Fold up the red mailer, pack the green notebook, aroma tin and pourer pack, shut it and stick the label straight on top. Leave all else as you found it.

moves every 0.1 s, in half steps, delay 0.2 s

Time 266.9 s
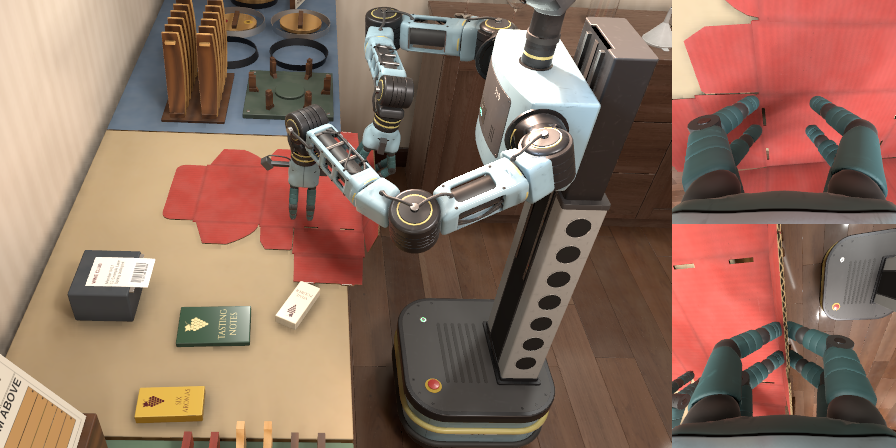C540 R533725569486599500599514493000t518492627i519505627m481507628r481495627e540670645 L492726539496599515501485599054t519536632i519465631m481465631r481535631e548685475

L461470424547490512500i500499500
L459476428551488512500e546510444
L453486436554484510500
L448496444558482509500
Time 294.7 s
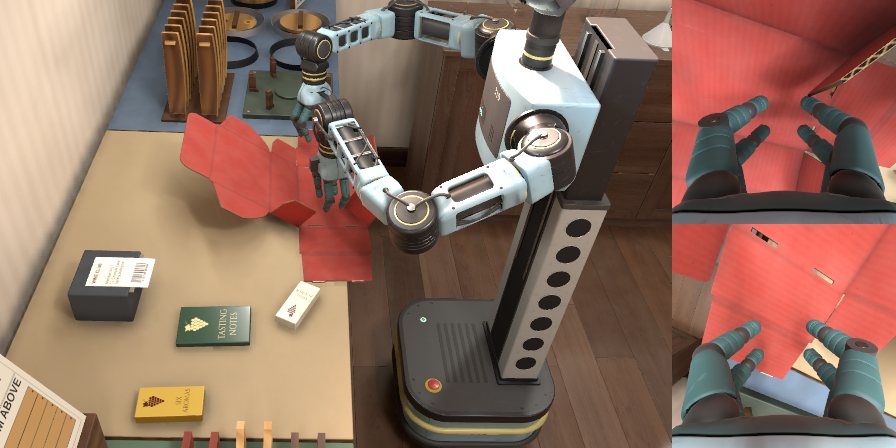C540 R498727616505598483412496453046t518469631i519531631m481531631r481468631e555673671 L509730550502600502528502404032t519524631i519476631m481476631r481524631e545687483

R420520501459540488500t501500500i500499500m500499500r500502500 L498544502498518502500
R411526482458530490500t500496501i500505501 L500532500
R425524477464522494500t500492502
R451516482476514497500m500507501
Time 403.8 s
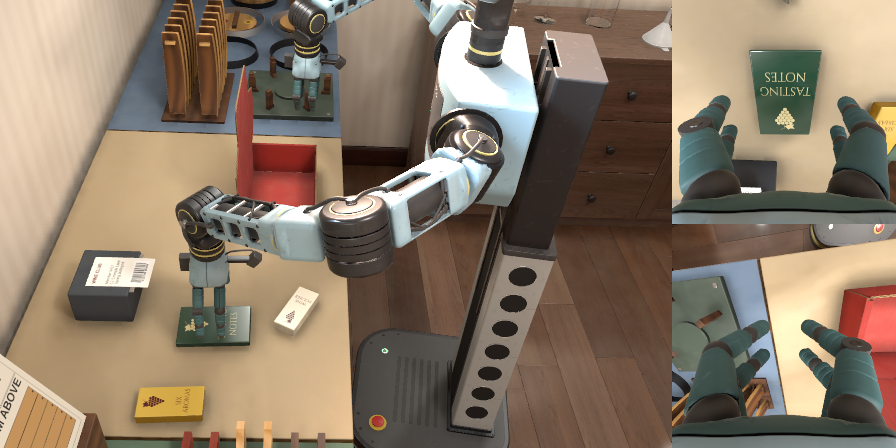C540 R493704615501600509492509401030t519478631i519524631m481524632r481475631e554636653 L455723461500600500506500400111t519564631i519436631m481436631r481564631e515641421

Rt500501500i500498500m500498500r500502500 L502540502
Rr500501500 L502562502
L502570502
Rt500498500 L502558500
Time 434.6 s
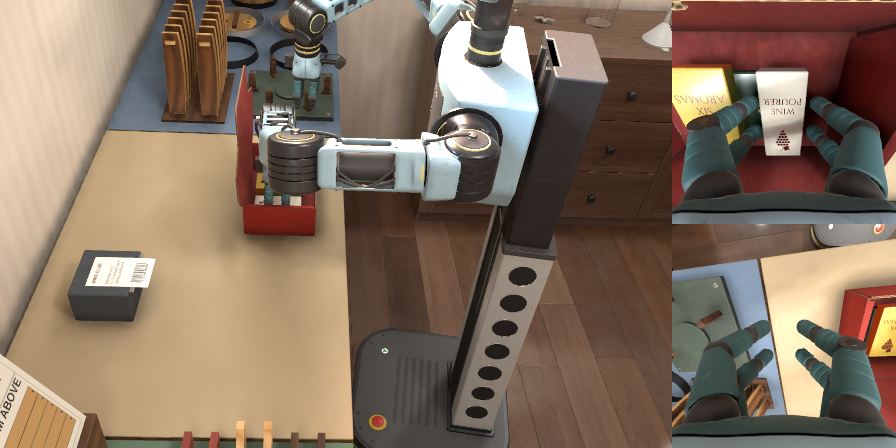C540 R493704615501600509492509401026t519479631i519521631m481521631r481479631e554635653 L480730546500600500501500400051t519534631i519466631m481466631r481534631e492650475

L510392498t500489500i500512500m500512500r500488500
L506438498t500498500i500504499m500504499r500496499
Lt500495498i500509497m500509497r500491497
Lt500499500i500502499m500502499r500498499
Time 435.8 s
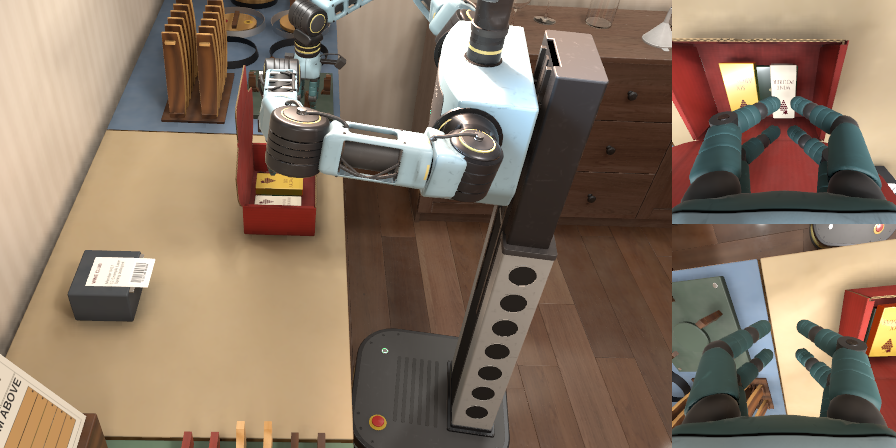C540 R493704615501600509492509401026t519479631i519521631m481521631r481479631e554635653 L481706546500600500501500400008t519514630i519489629m481489629r481512629e493638472

Lt500504502i500495502m500495502r500505502 B475454531
Lt500505502 B474452532
Lt500504502 B476455530
Lt500501501 B480464525
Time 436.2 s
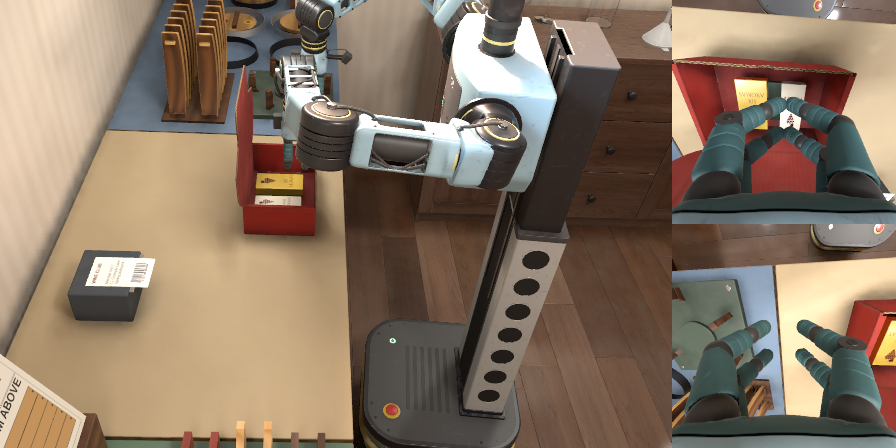C540 R497704622500600509499509400026t519479631i519521631m481521631r481479631e556635665 L491706553500600500508500400000t519510629i519494628m481493628r481507628e507638479

Lr500501501 B487476517
B494490507
hold
hold
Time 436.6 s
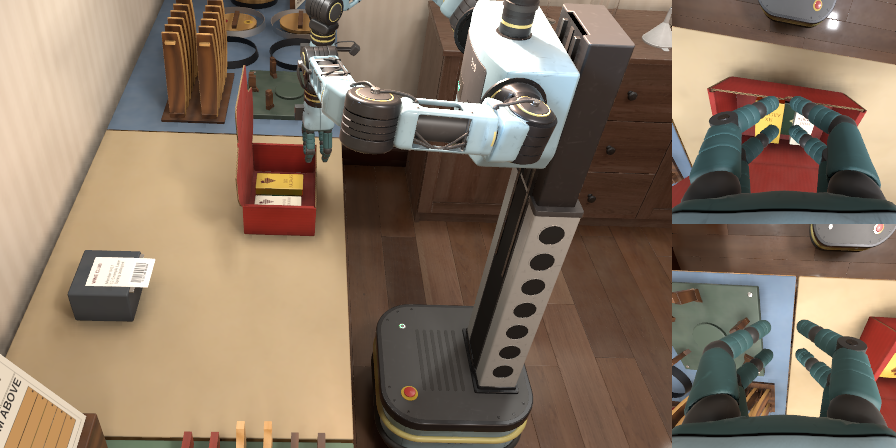C540 R501704631499600508507509401026t519479631i519521631m481521631r481479631e555635677 L500706561500600500516500401011t519514631i519487631m481486631r481514631e523638488

hold
hold
hold
hold
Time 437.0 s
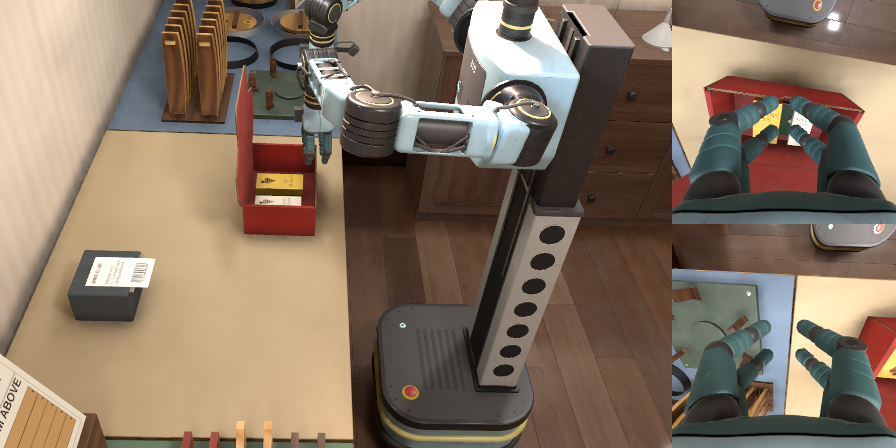C540 R501704629500600509507509401026t519479631i519521631m481521631r481479631e556635676 L500707559500600500516500401011t519514631i519487631m481486631r481514631e522638488

hold
hold
R479476475494466502500 L484478465504532504500t500507500i500492500m500493500r500507500
R458452454488432507500 L467456435506564510500
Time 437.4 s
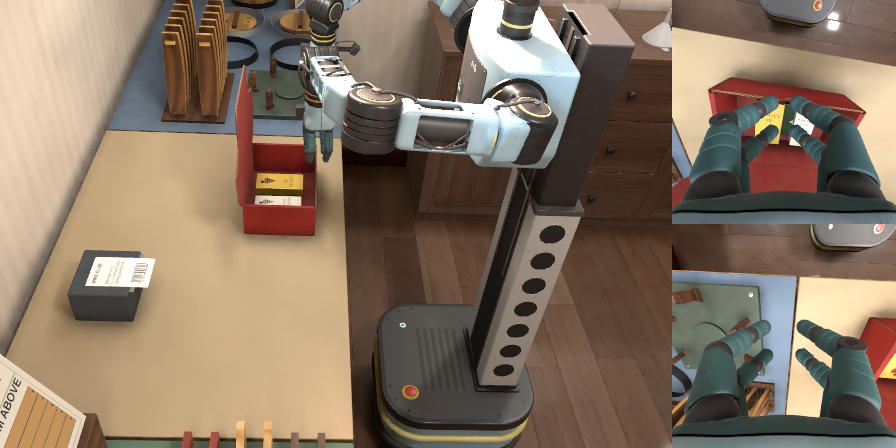C540 R501704630499600509506509401026t519479631i519521631m481521631r481479631e556635677 L500706561500600500516500401011t519514631i519487631m481486631r481514631e522638488

R439434435482404509500 L454440408511590514500
R433426425480394511500e461474468 L447436394511600514500e536488398
R431424423480390511500 L445434392511604514500t500501500e540492404
R429424425480388511500 L445432394511604514500r500501500e542492414
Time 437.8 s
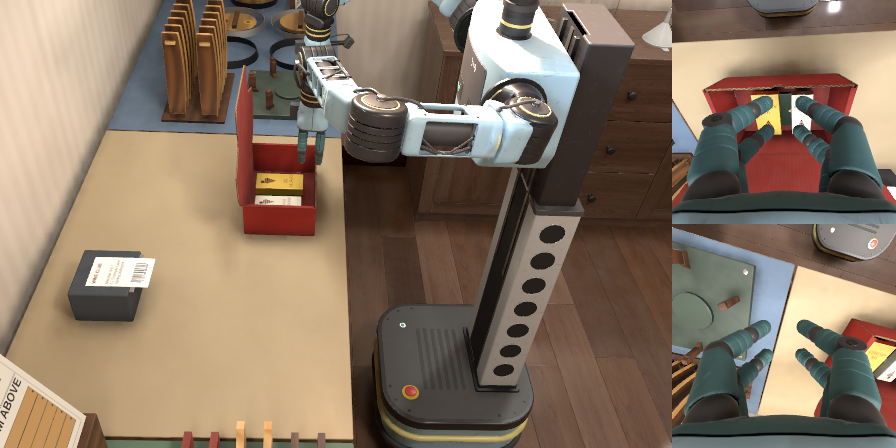C540 R496699625496600503534504406026t519479631i519521631m481521631r481479631e553633675 L496701553497600504489503401024t519520631i519480631m481480631r481520631e524637479

R429424425478388511500 L445432396511604516500
R429426425478390511500 L445432394511604516500
R425432427478396511500 L445434394511606516500
R419442429482406511500 L443434394511604516500
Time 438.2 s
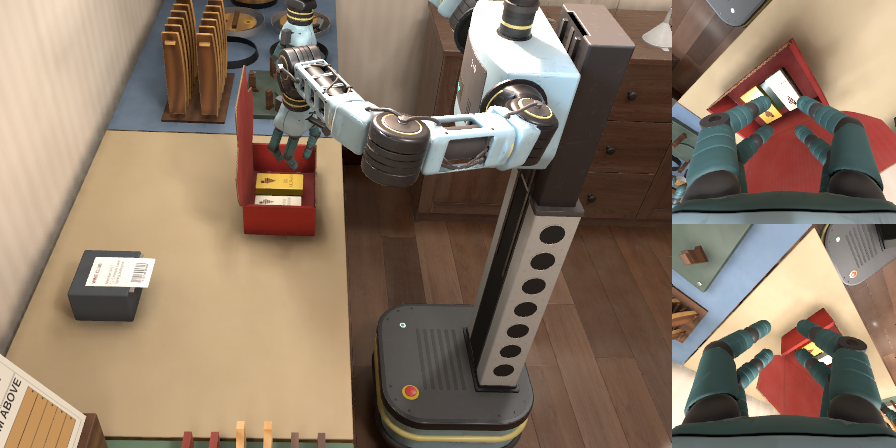C540 R484687612494599488582498442026t519479631i519521631m481521631r481479631e546629668 L487690536494599514437507423026t519521631i519479631m481479631r481521631e531636464

R403462436486430509500 L440440405509598514500
R394484445492458506500e421508387 L431450423509586514500
R418500463496480504500e444504410 L414470458506562510500
R453504482e470504447 L403490490502536506500
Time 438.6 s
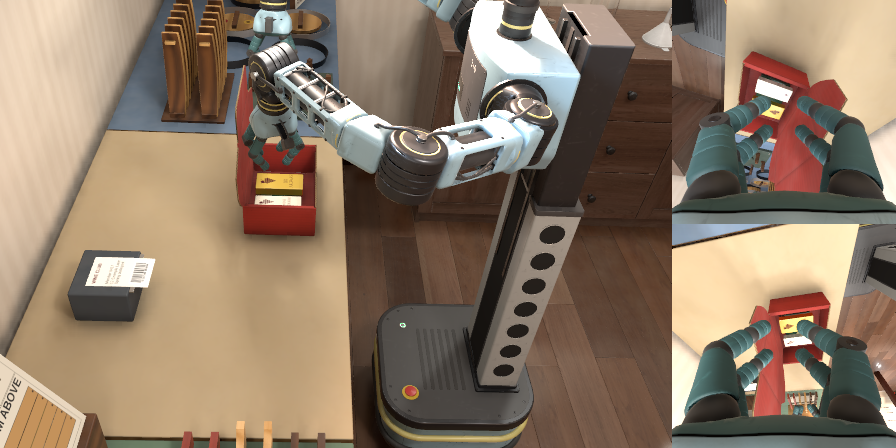C540 R471677601499597476600499492026t519479631i519521631m481521631r481479631e535629657 L477680520497597523405504469026t519521631i519479631m481479631r481521631e536637457

L424500509500518504500
hold
hold
L498500502
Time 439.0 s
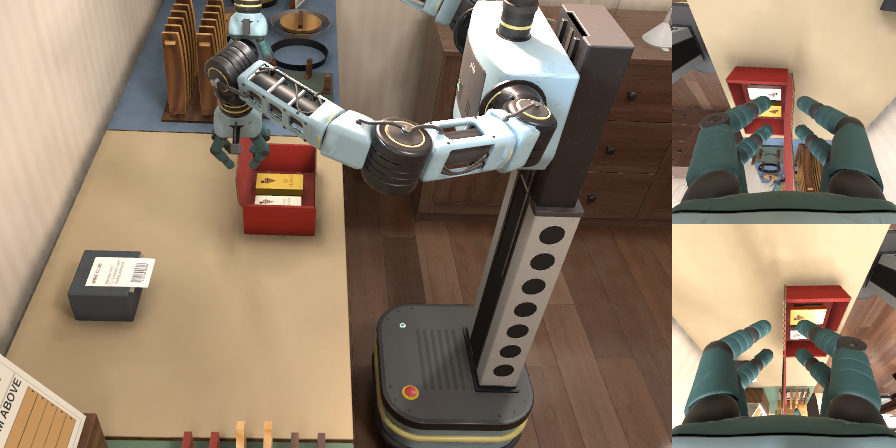C540 R460677596500597474600500501026t519479631i519521631m481521631r481479631e528630646 L463677515501596526400502496026t519521631i519479631m481479631r481521631e530637465

R502498498500500500500
hold
hold
hold
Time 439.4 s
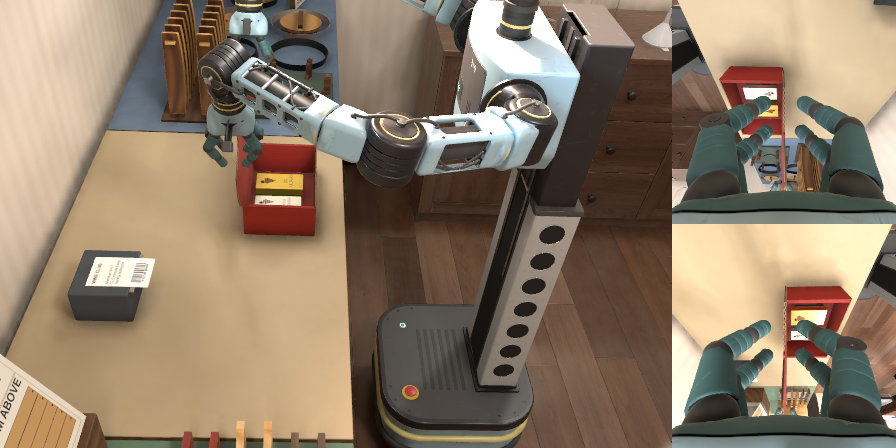C540 R460677596500597474600501501026t519479631i519521631m481521631r481479631e528630646 L461677515500597526400500498026t519521631i519479631m481479631r481521631e529637468

R504498500
hold
R506496498 L504498502
hold
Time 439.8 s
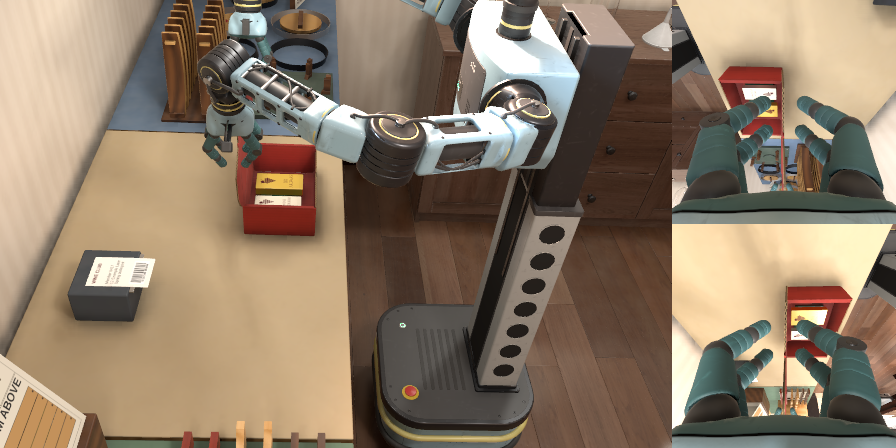C540 R460677596500597474600500501026t519479631i519521631m481521631r481479631e528630646 L461677516500597526400500497026t519521631i519479631m481479631r481521631e529637468

hold
hold
hold
R504518496t500502499i500496499m500496499r500503499 L502516506t500498499i500502499m500502499r500497499
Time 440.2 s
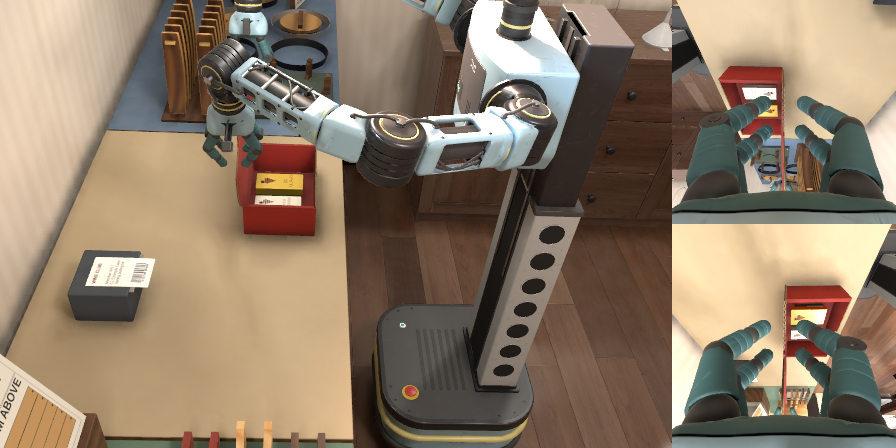C540 R460677596500597474600500501026t519479631i519521631m481521631r481479631e528630646 L461677516500597526400500497026t519521631i519479631m481479631r481521631e529637468

R504536492t500506498i500490497m500490497r500509497 L502536510500502500500t500493498i500509498m500509498r500490497
R505550488t500502500i500496499m500495499r500504499 L503550514500504500500t500497499i500503499m500503499r500496499e494518506
R503556486500502500500t500506499i500491497m500491497r500509498 L501556516t500494498i500509497m500509497r500490497e496518506
R505556486t500498501i500504501m500504501r500497501 L501556516500504500500t500503501i500497501m500497501r500504501
R505554486r500496502 L503554514500504500500i500497502m500496502r500504502
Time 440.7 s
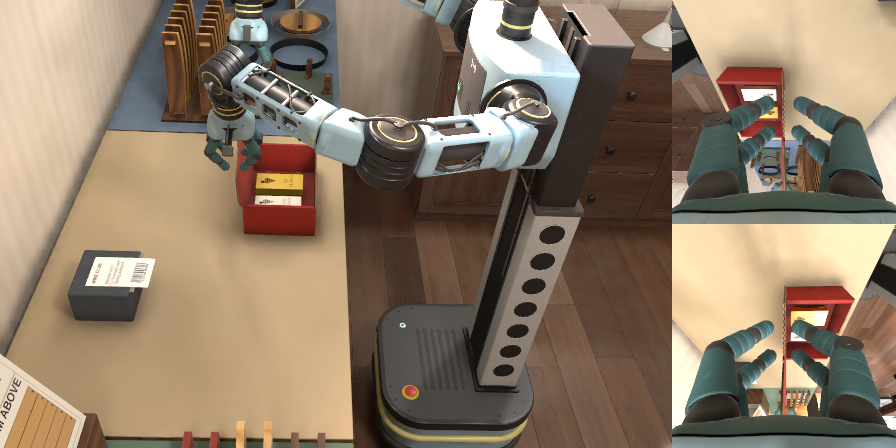C540 R460681595500597474600500501016t519483630i519515630m481515630r481484629e528631646 L461681517500597526400500498017t519516630i519484630m481484629r481515630e529639468

R506538490i500506502m500506502 L504538510r500506502
hold
R504508498
Rt500504500i500496500m500496500r500505500 Lt500496500i500505500m500505500r500496500
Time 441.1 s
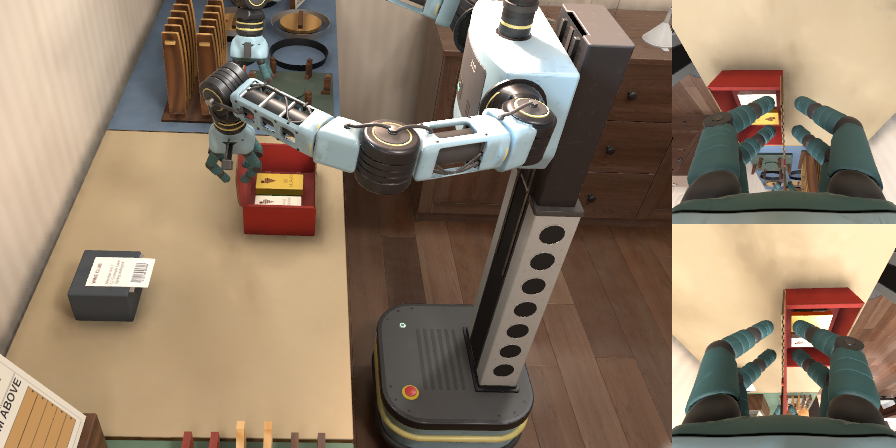C540 R460690593500597474600500500020t519481631i519518630m481518630r481482631e527635646 L461690519501597526400501501021t519519631i519482631m481482631r481518631e528642469

Rm500495500 Lm500505500
Rt500504500i500495500 L502500500t500496500i500505500m500505500
Rt500504500i500496500m500495500r500505500 Lt500496500i500505500m500505500r500495500
Rt500504500i500496500m500495500r500505500 Lt500496500i500505500m500505500r500496500
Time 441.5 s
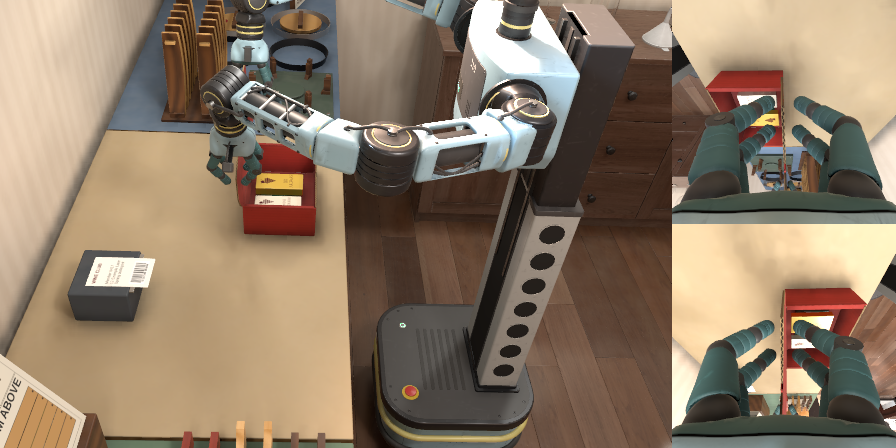C540 R461691592500597474600500500017t519484631i519516631m481516631r481484631e527635646 L461691520501597526400501501016t519517631i519484631m481484631r481516631e528642468

R502498500t500504500i500496500m500495500r500505500 Lt500496500i500505500m500505500r500496500
Rt500504500i500496500m500495500r500505500 Lt500496500i500505500m500505500r500495500
Rt500504500i500496500m500495500r500505500 Lt500496500i500505500m500505500
Rt500504500i500496500m500495500r500503500 Lt500496500i500505500m500505500r500496500
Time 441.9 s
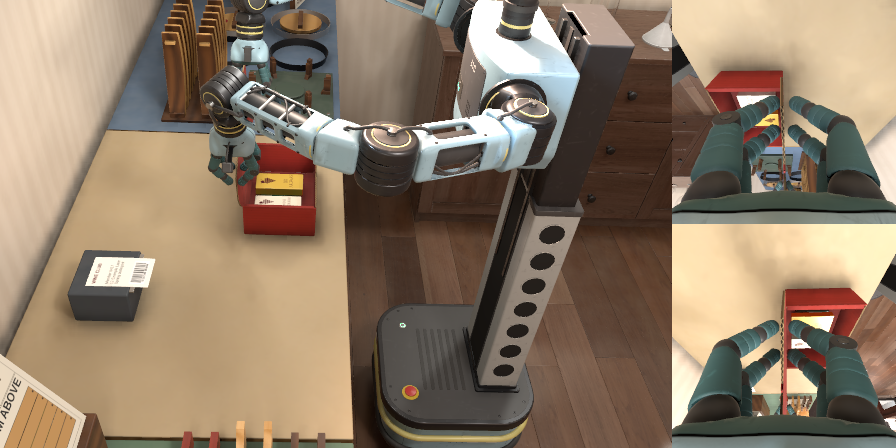C540 R461691592500597474600500500008t519488631i519512631m481511631r481489631e527635646 L461691520501597526400501501007t519512631i519489631m481489631r481512631e528642469

Rt500504500i500496500m500498500r500500499 Lt500496500i500505500m500501500r500495500
Rt500499500i500498500m500500499r500500499 Lt500497499i500507497m500507497r500494498
Rt500507496i500488494m500487493r500515493 Lt500489494i500519489m500519489r500482490
Rt500516491i500477486m500475485r500527485 Lt500481489i500530479m500530480r500471481
Rt500522487i500469478m500467478r500535477 Lt500479487i500532477m500532477r500469478
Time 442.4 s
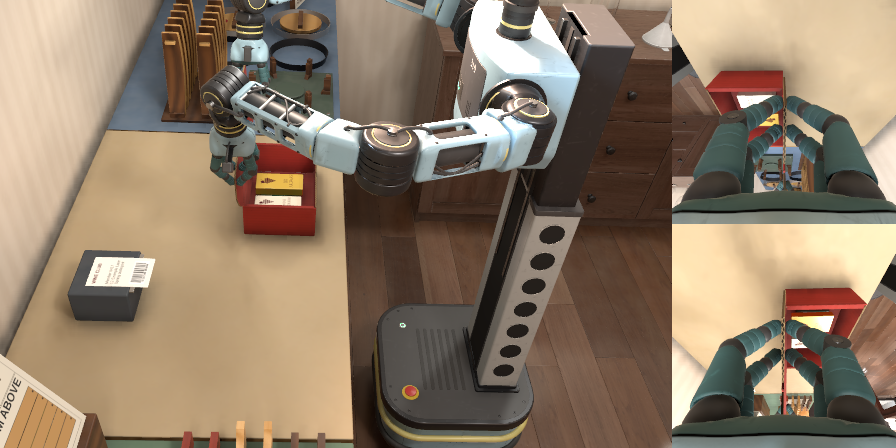C540 R461691592500597474600500500001t519491631i519508631m481508631r481491631e527635646 L461691520501597526400501501000t519508631i519493632m481492631r481508631e528642469

Ri500470479r500533478 Lt500480488m500531478
Rr500532478
hold
Rt500519489
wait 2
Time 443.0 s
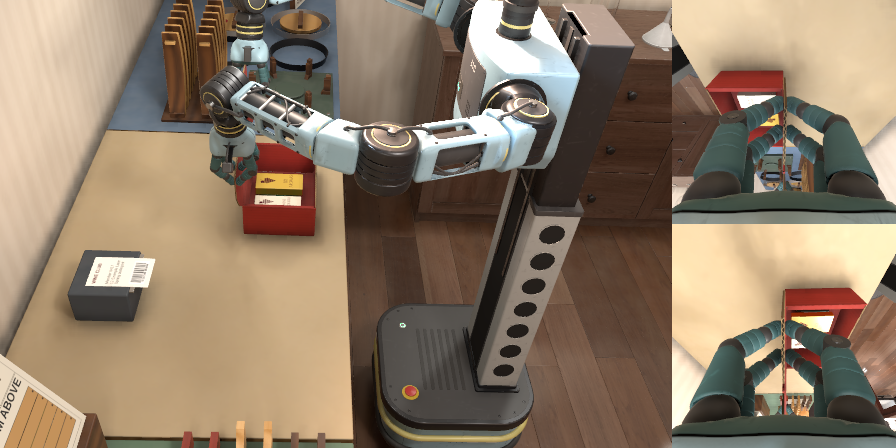C540 R460691592500597474600500500000t519493630i519506630m481506630r481494631e527635646 L461691520501597526400501501000t519507630i519494631m481494630r481507630e528642469

hold
R516498499500528500500e509488514 L516498501500472502500
R528498497500556502500e519482531 L528498503500444502500
R538498494500578504500e530474543 L538498506500420504500
R544498490498586506500e532472541 L542498508502412506500
R541500486496590506500e527470529 L543498514504408506500
